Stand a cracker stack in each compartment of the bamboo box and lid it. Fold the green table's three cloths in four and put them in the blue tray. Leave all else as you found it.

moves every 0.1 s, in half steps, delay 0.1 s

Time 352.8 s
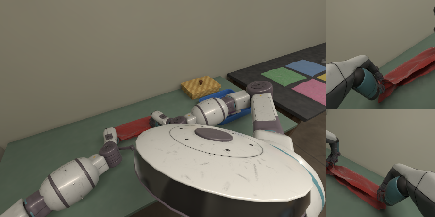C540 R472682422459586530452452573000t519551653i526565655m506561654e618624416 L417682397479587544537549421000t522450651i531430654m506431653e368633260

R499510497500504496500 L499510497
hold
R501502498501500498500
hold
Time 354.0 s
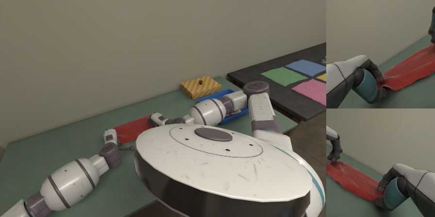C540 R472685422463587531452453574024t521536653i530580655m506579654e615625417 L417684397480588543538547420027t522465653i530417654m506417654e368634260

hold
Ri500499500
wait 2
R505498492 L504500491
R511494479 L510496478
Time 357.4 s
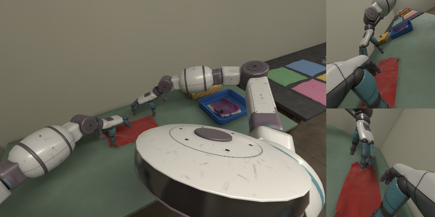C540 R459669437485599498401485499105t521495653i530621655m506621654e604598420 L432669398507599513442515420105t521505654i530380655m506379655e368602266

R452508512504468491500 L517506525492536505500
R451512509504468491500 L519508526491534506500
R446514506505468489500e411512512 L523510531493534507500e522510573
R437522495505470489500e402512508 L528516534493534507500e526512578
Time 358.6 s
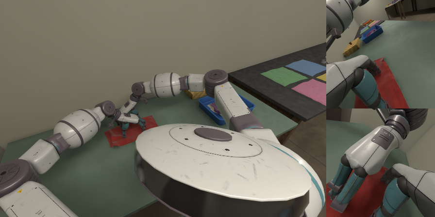C540 R433686435501600500410501457105t521495653i530620655m506621654e562610425 L445685413500600500410500457105t521505654i530380655m506379655e380615302

hold
R499506502 L500506500
R500510500 L500512500
R500514500 L498516499
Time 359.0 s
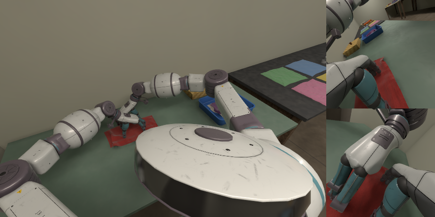C540 R433687435501600501410501457105t521495653i530620655m506621654e563610425 L445686413500600500410500457105t521505654i530380655m506379655e380615302

R500514500 L500516500
R500514500 L500514500
R500510500 L500510500i500499500
R500510500 Lt500496500i500501500m500501500
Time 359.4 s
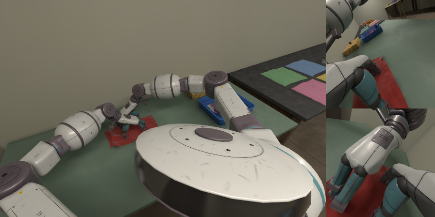C540 R433689435500600501410501457105t521495653i530621655m506621654e562612425 L445688413500600501410500457105t521505654i530380655m506380654e380616302

L500510500t501493501i500504500m500503500
hold
Lm500503501
Lt500497500
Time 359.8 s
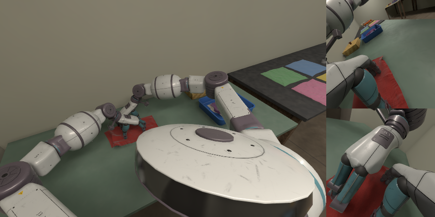C540 R433689435500600501410500457105t521495653i530620655m506620654e563612425 L445688413500600501410500457099t521501654i530383655m506381654e380617302

Ri499500499m501501501 Lt500499500i500499500
Lt500501500
Rm500498501 Lt500499500i500501500
Rt500504499i500497500m500494500 Lt500489501i500507501m500506500
Rt500507500i501493501m500491501 Lt501478501i500514501m500509500
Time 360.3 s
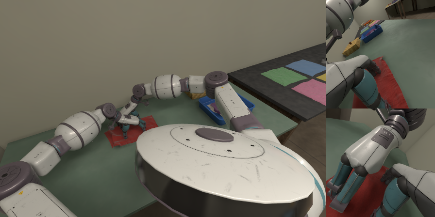C540 R433689435499600501410500457104t521495653i529620654m506620654e563612425 L445688413500600501410500457098t521501654i530383655m506381654e380617302

Rt500510500i501490501m500488501 Lt501471500i500518501m500512500
Rt500510500i500489500m500489500 Lt502473499i500516500m500510500
Rt500505500i500498500m500499500 Lt502478496i500514498m500509499
Rt501517500i500491500m500495500 Lt502481495i500517497m500514499
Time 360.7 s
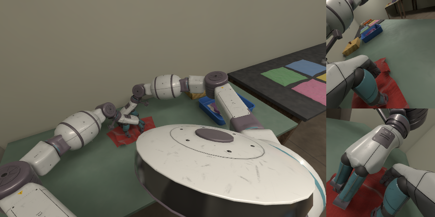C540 R433689434499600501410500457082t521506653i530609655m506609654e563613425 L445687413499600500410499457056t522474654i530400656m506395654e380616302

Rt501528498i500483499m500491499 Lt501489497i500515497m500516499
Rt501528497i499481499m500489499 Lt499500500i500508499
Rt501519497i500485498m500489499 Lt499505501i500503500m500507500
Rt500506499i500490499m500490500 Lt499506502m500504501
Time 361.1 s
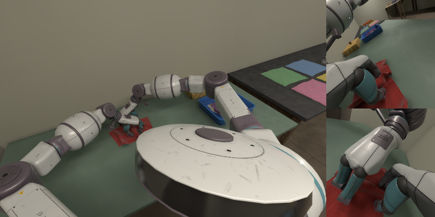C540 R433689434500600501410500457044t522533651i529594654m506600653e563612425 L445688413500600501410500457029t522462651i530414653m506411653e380617302

Rt499482502i500508501m500500501 Lt499505501i500500501
Rt499477503i500517502m500508502
Rt499478502i500523501m500514501 Lt500503501i500500501m500501500
Rt500486500i501519500m500512500 Lt500503501
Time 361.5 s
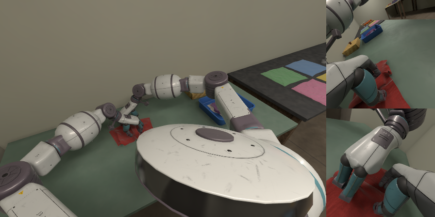C540 R433689435500600501410500457061t522518653i529599655m506600655e563612425 L445688413500600501410500457032t522467652i530415654m506414654e380617302

R499502502500500500500t500491500i501513499m500509500 L499502502500500500500
R499502502t500493499i500501499m500506500 Lm500501500
Rt500498499i500493500 Lt500501500
Rt500501500i500492501m500500501
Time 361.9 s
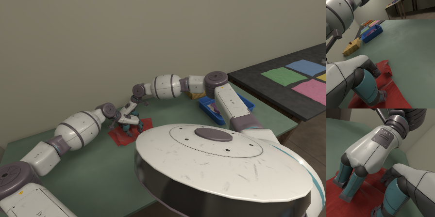C540 R433689435500600501410500457084t522507653i530613654m506610654e563613425 L445688414500600501410500457033t522469653i530415654m506415654e380617302

Rt500503501m500499501 Lm500501500
Rm500498500
Rt500502500m500499500
R502504501499500497500t500505500i500496500m500496500
Rt500508500i500492500m500492500
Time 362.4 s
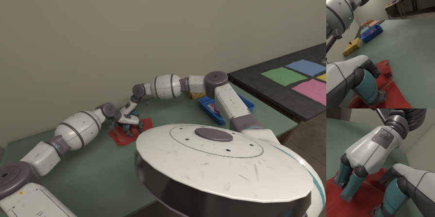C540 R433689435500600501410500457078t522509654i530606655m506610654e563612425 L445688414500600501410500457033t522469653i530415654m506415654e380617302

R500506500499500497500t500510500i500489500m500489500
R500506500t500510500i500489500m500488500
Rt500509500i500488500m500489500 Lt500501500
Rt500509500i500489500m500489500
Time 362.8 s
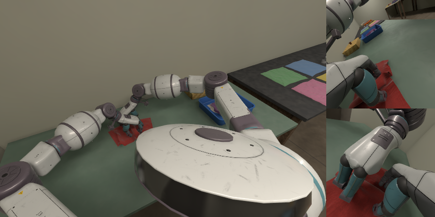C540 R433689434500600500410500457058t522520653i530597655m506599655e562612425 L445688413500600501410500457033t522469653i530415654m506416654e380617302

Rt500508500i500494500m500495500
Rt500503500i500495500m500495500
Rt500499500m500499500
Rt500509498i500490498m500496499
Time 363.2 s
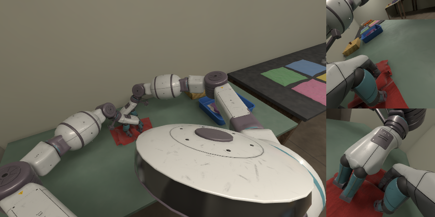C540 R433689434500600500410500457040t522528654i530589655m506589655e562612425 L445688413500600501410500457034t522469653i530415654m506416654e380617302

Rt501519495i500484496m500493498
Rt501519495m500493498
Rt501508498i500494499
Rt500498501i500500501m500499501
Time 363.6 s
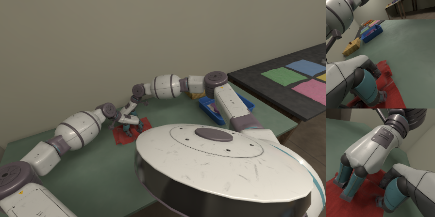C540 R433689434501600500410501457015t522543650i530575652m506582653e562613425 L445688414500600501410500457034t522470653i530415654m506416654e380617302

Rt499495502i500501501
Rt499495502i500502501
hold
Rt500497501
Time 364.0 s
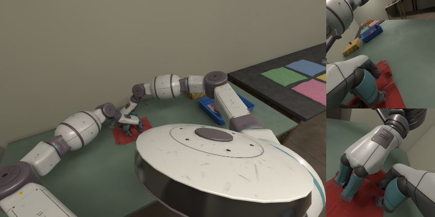C540 R433689435501600500410501457019t522539652i530575653m506581653e562612425 L445688414500600501410500457034t522470653i530415654m506416654e380617302

Ri500502501m500500501
Rt500497501
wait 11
Rt500503500i500498500m500498500 Lt500494499i500504499m500502500
Rt501510498i500494499m500496499 Lt501484497i500510498m500505499
Rt502517495i500490497m500494498 Lt502474493i500516496m500508498
Ri499491497m500494498 Lt502477493i500515496m500509497
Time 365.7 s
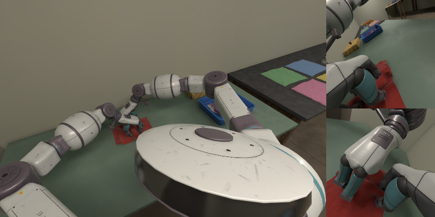C540 R433689435501600500410501457016t522539652i530574654m506579654e562612425 L445688413500600501410500457024t522463652i530419653m506418654e380617302

Rt500509497i499493498m500497499 Lt502484495i500511497m500508498
Rt499502500i500498500m500499500 Li500509498m500506499
Rt499500501 Lt501490497
Rt499499501i500499500m500500501 Lt501491497m501505499
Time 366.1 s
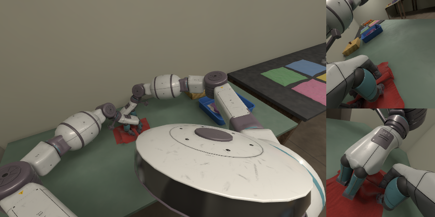C540 R433689434501600500410501457004t523548650i529570653m506574652e562612425 L445688414500600501410500457002t523448648i530428652m506425652e380617302

Rt499497501i500500501 Lt500495499i500506498m500504499
Rt500499501 Li500507498m500504499
Rt501508498i500495499m500497500 Lt501491498i500509498m500505499
Rt502517494i500489496m500494498 Lt501490497i499510497m501506499
Rt502518494i500488496m501493498 Lt501489496i499511496
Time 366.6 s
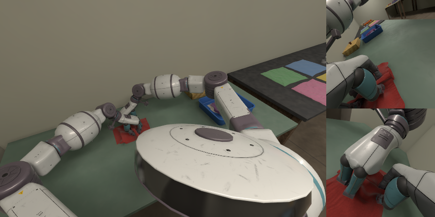C540 R433689434501600500410501457003t522547651i530569653m506573653e562612425 L445688414500600501410500457001t523449650i530428653m506427653e380617302

Lt501488496i499512496m500507498
hold
Rt501516494i499488495m500494498 Lt501487495i500512496
Ri498487495 Lt501486495m501507497
Li500512496
R501504503t501517494i499487495
R501496503 L498496499i500513495m500507497
R501488503m501494498 L498488499
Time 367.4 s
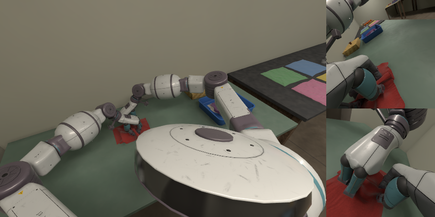C540 R433689434501600500410501457000t522549651i529568654m506571653e562612425 L445688414500600501410500457001t523449650i529428654m506428654e380617302

R500474500i499486495 L499472502
R500460500t502517494m500495498 L499458502498500499500
R500446500499500502500m500495498e504472498 L500448500e500470500
R500442500t502518493i500485494m500495498e504468498 L500444500e499468497
